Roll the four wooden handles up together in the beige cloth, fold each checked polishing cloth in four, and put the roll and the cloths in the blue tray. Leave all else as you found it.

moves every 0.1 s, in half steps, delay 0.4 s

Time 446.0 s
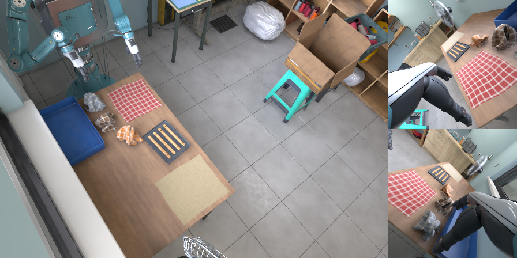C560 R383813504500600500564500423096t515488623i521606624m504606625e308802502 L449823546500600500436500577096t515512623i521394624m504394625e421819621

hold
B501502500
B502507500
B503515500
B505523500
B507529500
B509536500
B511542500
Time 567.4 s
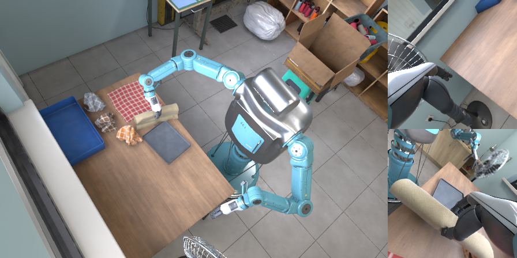C560 R487851471500600500551500414026t514520625i520561626m504562625e531795527 L583849328493600497591508540096t515512623i521394624m505394626e678826334

R477516530502494501500
R479518527502494501500
R485512517
R494504506
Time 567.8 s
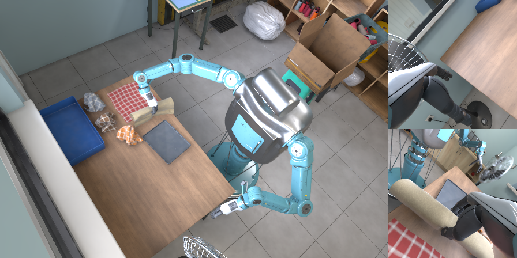C560 R481853479500600499559499419026t514520625i520561626m504562625e528797522 L583849328493600497591507540096t515512623i521394624m505394626e678826334

hold
hold
hold
hold
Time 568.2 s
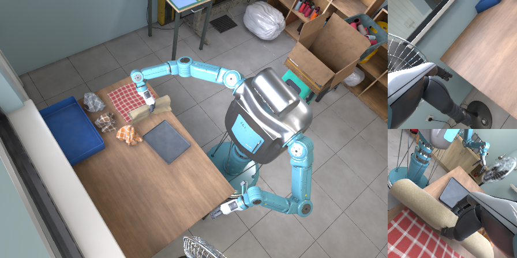C560 R478856483500600500561500421026t514520625i520561626m504562625e527799519 L583849328493600497591507540096t515512623i521394624m505394626e678826334

hold
hold
hold
hold
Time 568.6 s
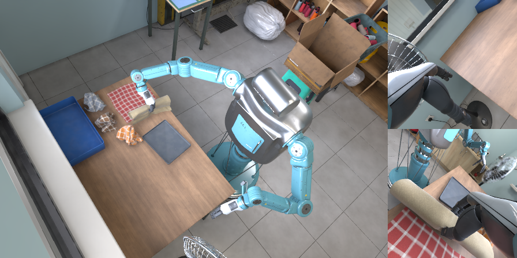C560 R478856483500600500561500421026t514520625i520561626m504562625e527799519 L583849328493600497591507540096t515512623i521394624m505394626e678826334

hold
hold
hold
hold
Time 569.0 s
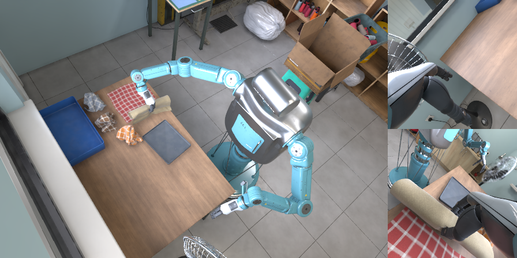C560 R478856483499600500561500421026t514520625i520561626m504562625e527799519 L583849328493600497591507540096t515512623i521394624m505394626e678826334

hold
hold
hold
hold
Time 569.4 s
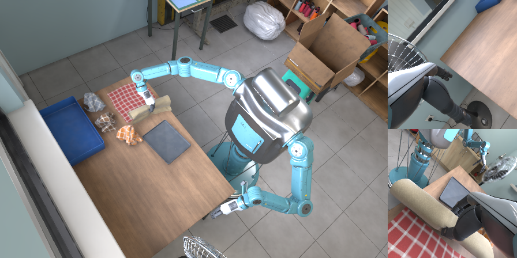C560 R478856483499600500561500421027t514520625i520561626m504562625e527799519 L583849328493600497591507540096t515512623i521394624m505394626e678826334

hold
hold
hold
hold
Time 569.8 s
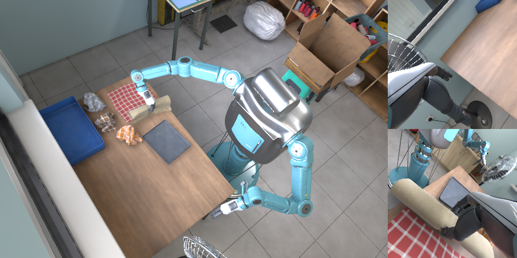C560 R478856483499600500561500421027t514520625i520561626m504562625e527799519 L583849328493600497591507540096t515512623i521394624m505394626e678826334

hold
hold
hold
hold
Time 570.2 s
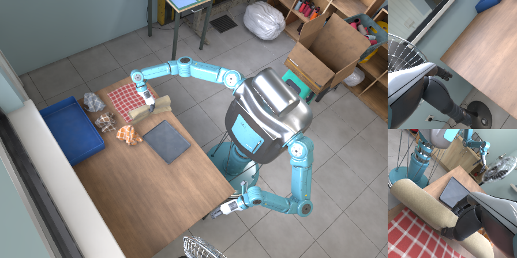C560 R478856483499600500561500421027t514520625i520561626m504562625e527799519 L583849328493600497591507540096t515512623i521394624m505394626e678826334

hold
hold
hold
hold
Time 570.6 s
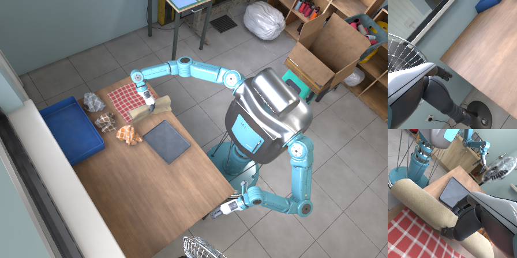C560 R478856483499600500561500421027t514520625i520561626m504562625e527799519 L583849328493600497591507540096t515512623i521394624m505394626e678826334

R500506500
R500510500
R500512500
R500512500
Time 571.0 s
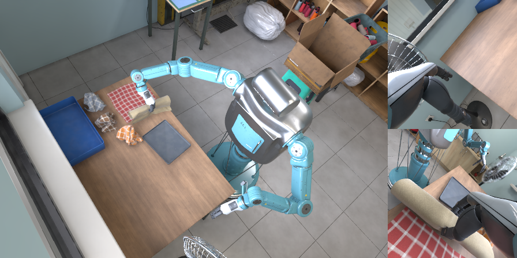C560 R478856483499600500561500421027t514520625i520561626m504562625e527799519 L583849328493600497591507540096t515512623i521394624m505394626e678826334

R500514500501500498500
R502512501
R501510498
R502510497
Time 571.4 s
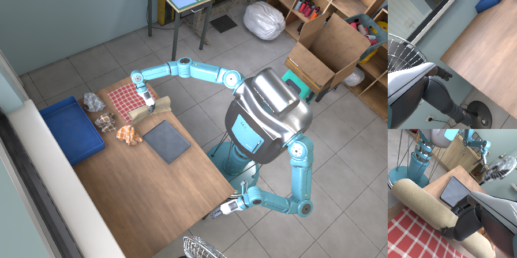C560 R478858483499600500561500421027t514520625i520561626m504562625e527800518 L583849328493600497591507540096t515512623i521394624m505394626e678826334

R508510491e501496506
R513508487
R515506483
R514508481
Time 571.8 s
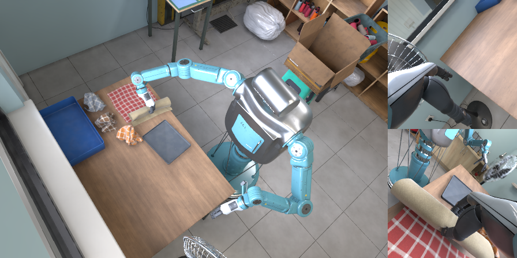C560 R479861482500600500561500421027t514520625i520561626m504562625e526801517 L583849328493600497591507540096t515512623i521394624m505394626e678826334

R513508482
R512510484
R513510487
R510510487
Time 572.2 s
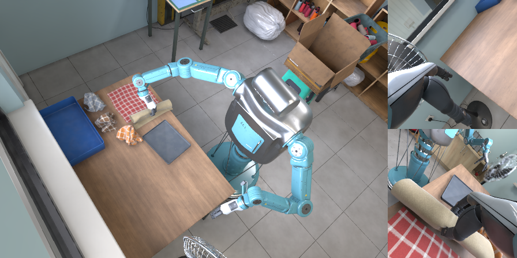C560 R481863479500600501561500421027t514520625i520561626m504562625e527801519 L583849328493600497591507540096t515512623i521394624m505394626e678826334

R509510489
R510510487
R509508489
R506508490
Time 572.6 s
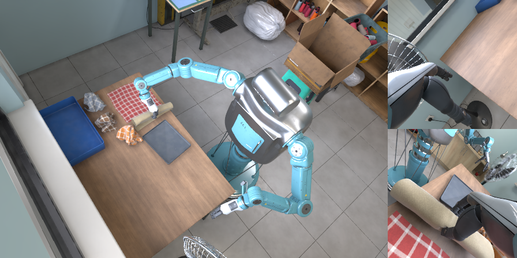C560 R484865476500600500561500420027t514520625i520561626m504562625e528802520 L583849328493600497591507540096t515512623i521394624m505394626e678826334

R505508491
R507508493
R506508494
R505506496
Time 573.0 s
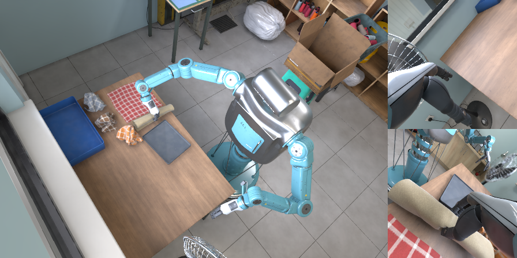C560 R485867473500600500561500420026t514520625i520561626m504562625e529803520 L583849328493600497591507540096t515512623i521394624m505394626e678826334

R502504497
hold
hold
hold
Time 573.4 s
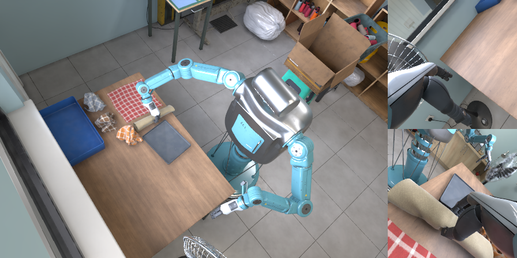C560 R487869472500600500561500421026t514520625i520561626m504562625e529803520 L583849328493600497591507540096t515512623i521394624m505394626e678826334

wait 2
R500502500
R501504498
R501504498499500502500
R500504500
R500506500
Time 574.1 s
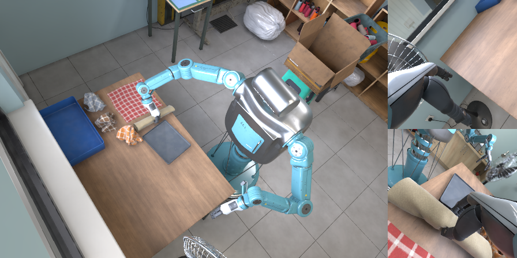C560 R487869472500600500561500421026t514520625i520561626m504562625e529804520 L583849328493600497591507540096t515512623i521394624m505394626e678826334

R500506500
R500500500
hold
hold
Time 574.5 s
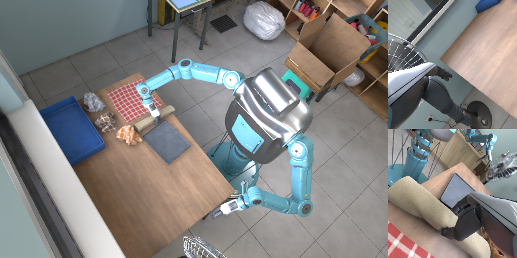C560 R487870472500600500561500421026t514520625i520561626m504562625e529804520 L583849328493600497591508540096t515512623i521394624m505394626e678826334

hold
hold
hold
hold
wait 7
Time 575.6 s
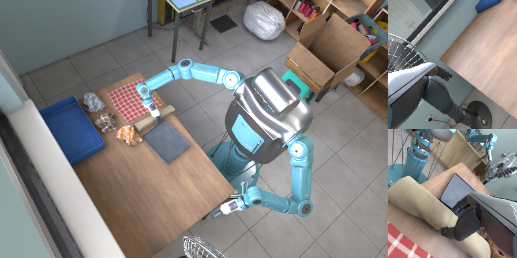C560 R487870472500600500561500421026t514520625i520561626m504562625e529804520 L583849328493600497591507540096t515512623i521394624m505394626e678826334

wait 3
R499502502t503527493i500483494m500491497
R498502503t502517497i501494498m500500499
R497500505t501501499i501511500m500513500
R497502505t501492500i500516500m500519500
R498502503t501489500i500520499m500517500
R499500502t500490500i500513499
R496500502t500496500
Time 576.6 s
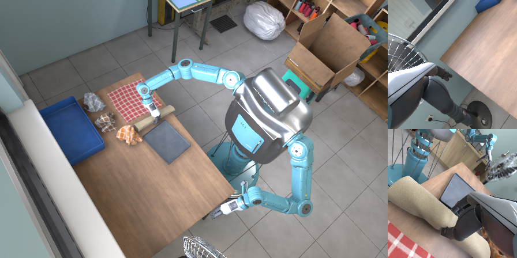C560 R487870472500600500561500421028t515520625i521563626m504564626e529804520 L583849328493600497591508540096t515512623i521394624m505394626e678826334

Ri500501500
Ri500499500
Rt500501500m500499500
hold
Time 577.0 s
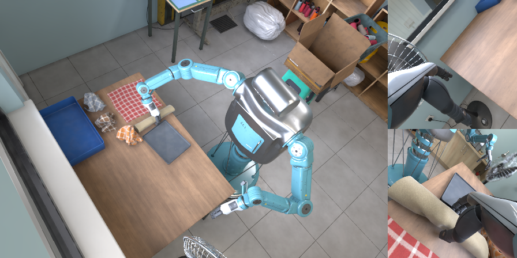C560 R486870473500600500561500421056t515511624i521583625m504582626e529804519 L583849328493600497591507540096t515512623i521394624m505394626e678826334

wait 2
R499484502t500499500i500502500m500502500
R499468502501498498500t500498500
R500460500
R501462498
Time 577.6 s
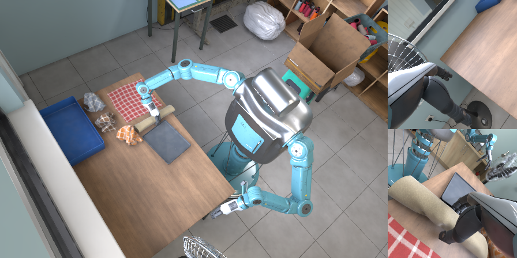C560 R486870473500600500561500421056t515511624i521582625m504582626e529804519 L583849328493600497591507540096t515512623i521394624m505394626e678826334

R500466500
R500470500498502499500
R501474498498508499500
R501478498500516500500
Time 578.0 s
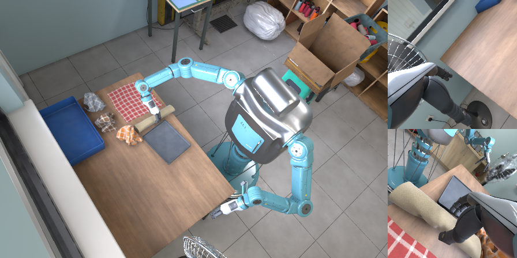C560 R486863473500600500561500421059t515510624i521584625m504584626e529801521 L583849328493600497591507540096t515512623i521394624m505394626e678826334

R499480494500522500500
R497482493500526500500
R496482491500528500500
R496482488500528500500
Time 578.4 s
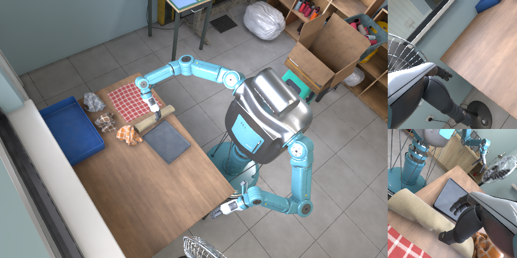C560 R486857473500600500556500417059t515509624i521584625m504584626e529798524 L583849328493600497591507540096t515512623i521394624m505394626e678826334

R494484482500530500500
R492484479498532499500
R492486479498534499500
R493486477500534500500
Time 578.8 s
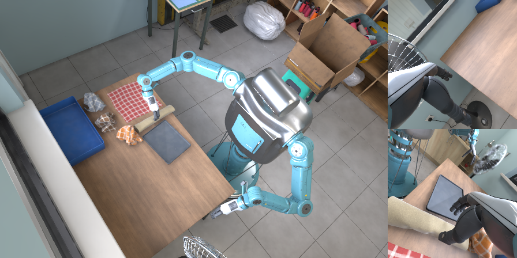C560 R485853471500600500539500408059t515509624i521584625m504584626e531795528 L583849328493600497591507540096t515512623i521394624m505394626e678826334

R493488477500534500500
R493490477499534502500
R494492480497534501500
R495492481497534501500
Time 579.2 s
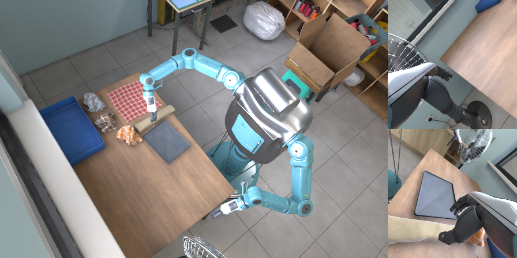C560 R484850466501600500515500401059t515509624i521584625m504584626e533792531 L583849328493600497591507540096t515512623i521394624m505394626e678826334

R495492481497534501500
R495492481496534502500
R495492481496534502500
R495494481496532502500
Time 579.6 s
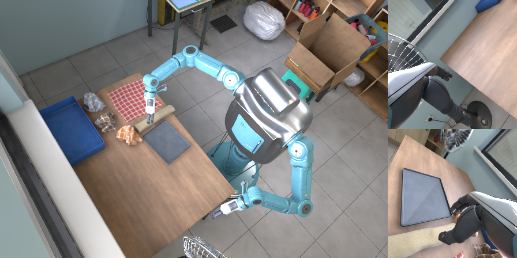C560 R482848461500600499489499401059t515509624i521584625m504584626e534789533 L583849328493600497591507540096t515512623i521394624m505394626e678826334

R495494481496530502500
R497496482497530501500
R496496483497528501500
R496496483497526501500
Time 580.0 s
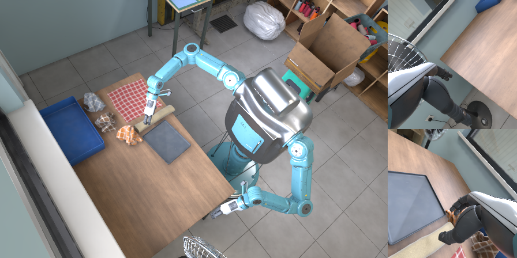C560 R481846457498600497465496406059t515509624i521584625m504584626e535787535 L583849328493600497591507540096t515512623i521394624m505394626e678826334

R496496483496526502500
R498496485496524502500
R498498485499522502500
R497498486499522502500
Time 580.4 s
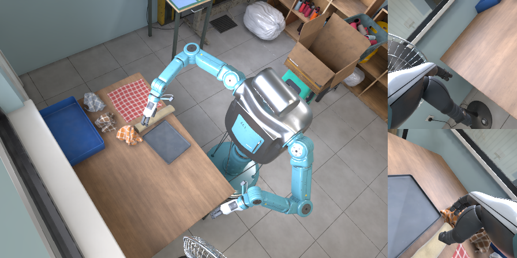C560 R480845453497600495446495416059t515509624i521584625m504584626e535787534 L583849328493600497591507540096t515512623i521394624m505394626e678826334

R497498486497520501500
R498498487497518501500
R498500487500518500500e494506491
R499500490500518500500e493508489
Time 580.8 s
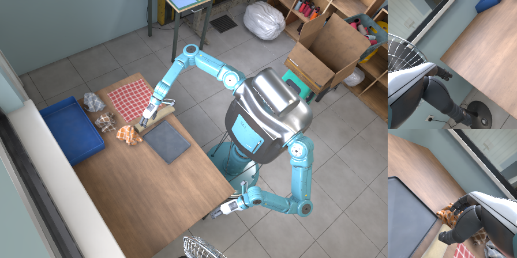C560 R479845450494600494431492428059t515509624i521584625m504584626e534789533 L583849328493600497591507540096t515512623i521394624m505394626e678826334

R500500493e495506492
hold
hold
hold
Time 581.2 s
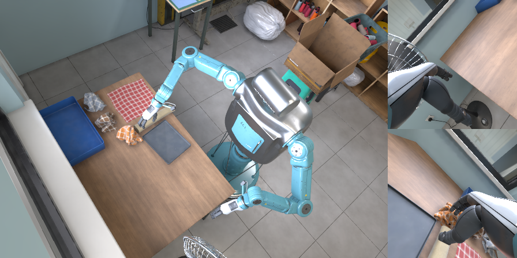C560 R479844447494600494422492437059t515509624i521584625m504584626e533791531 L583849328493600497591507540096t515512623i521394624m505394626e678826334

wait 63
R489500491t500505500i500495500m500495500
R479500480501500498500t500511500i500489500m500489500
R473500471t500512500i500488500m500488500
R471502470504502498500t500510500i500493500m500494500
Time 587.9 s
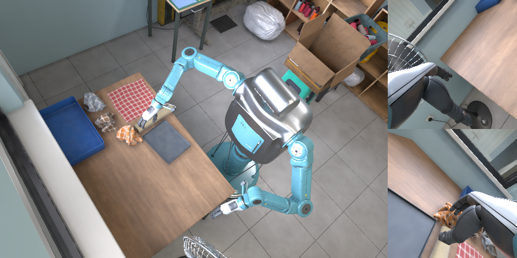C560 R479844447494600494422492437059t515509624i521584625m504584626e532792531 L583849328493600497591507540096t515512623i521394624m505394626e678826334

R468504468504502498500t500503500i500495500m500495500
R463504465502500497500t500503500
R459504463502500497500m500498499
R459504463504500498500t501510498i500494499m500496499
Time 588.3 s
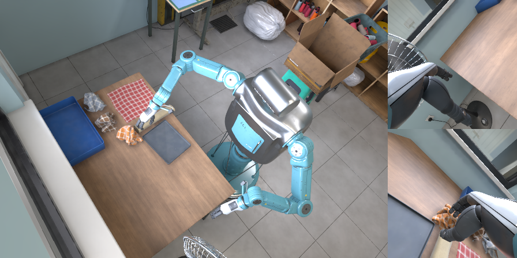C560 R475845443495600495422493437038t515520624i521573625m504573626e529797524 L583849328493600497591507540096t515512623i521394624m505394626e677826334

R459506463504500498500t500502500i500499500m500499500
R460508466504500498500t500499500
R463514468
R466518472m500501500
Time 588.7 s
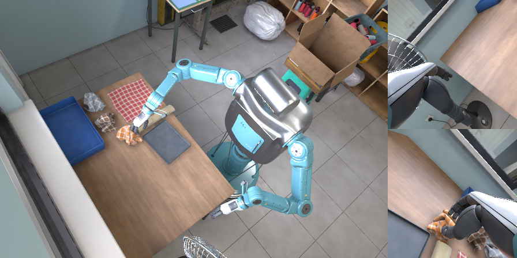C560 R467845435498600497422497438031t515524624i521570625m504570625e525802512 L583849328493600497591507540096t515512623i521394624m505394626e677826334

R470522477i500501500
R473524479
R478524482
R481522486
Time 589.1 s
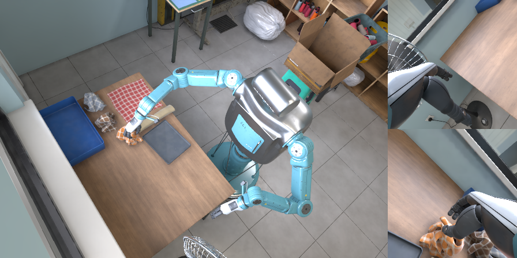C560 R458848428500600500422500437029t515525624i521568625m504569625e522805499 L583849328493600497591507540096t515512623i521394624m505394626e677826334

R488514493
hold
R500500500
hold
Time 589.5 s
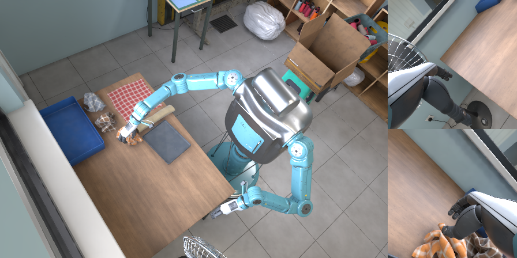C560 R453853424500600500422500438030t515524624i521569625m504569625e521806492 L583849328493600497591507540096t515512623i521394624m505394626e677826334

hold
hold
hold
hold
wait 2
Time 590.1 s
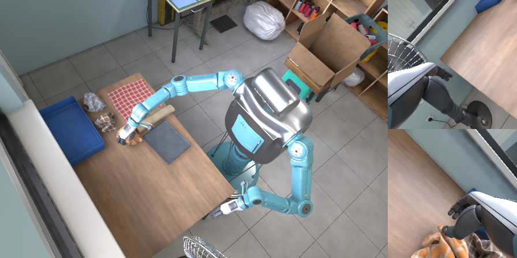C560 R452854423499600500422499438030t515524624i521569625m504569625e521806491 L583849328493600497591507540096t515512623i521394624m505394626e678826334

hold
R497504501501508498500
R493508500501516498500
R492512497500520500500
R492516497500522500500
R491518499500526500500
R493518500500528500500
R497520501500520500500
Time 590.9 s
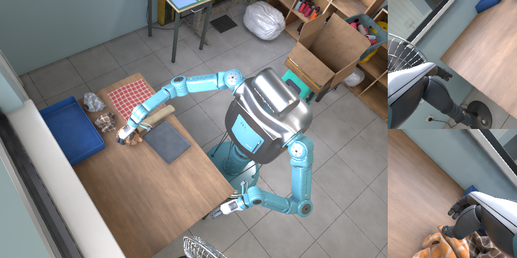C560 R451855423500600500416500445030t515524624i521569625m504569625e521807489 L583849328493600497591507540096t515512623i521394624m505394626e678826334

R499522502500510500500
R500520500500506500500
R500518500500504500500
R500514500500504500500
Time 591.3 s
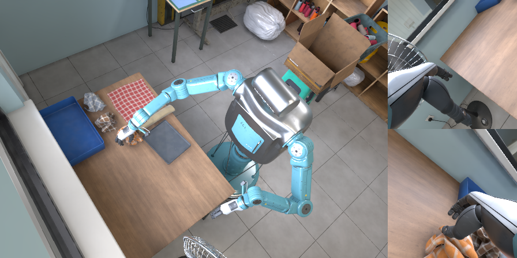C560 R450860423500600500408500461030t515524624i521569625m504569625e522809486 L583849328493600497591507540096t515512623i521394624m505394626e678826334

R500512500
R500508500502502501500
hold
R500500500500500500500
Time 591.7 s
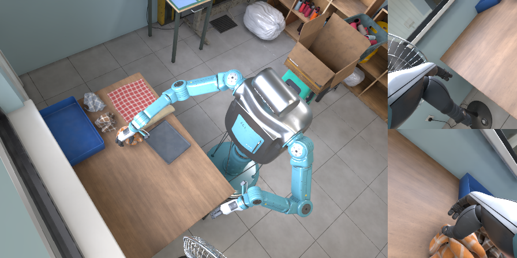C560 R450864423501600500406500465030t515524624i521569625m504569625e522810485 L583849328493600497591507540096t515512623i521394624m505394626e678826334

hold
hold
hold
hold
Rt500502500i500498500m500497500
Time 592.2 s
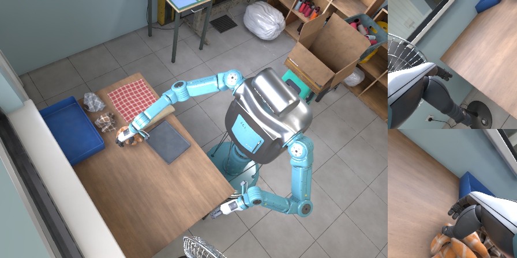C560 R449864423500600500406500465030t515524624i521569625m504569625e523811484 L583849328493600497591507540096t515512623i521394624m505394626e678826334

R502500501t500504500i500496500m500495500
R503500502t500504500i500496500m500495500
Rt500504500i500496500m500495500
R502500501t500504500i500496500m500495500
Ri500496500m500495500
Rt500503500i500496500m500495500
Rt500504500i500496500m500495500
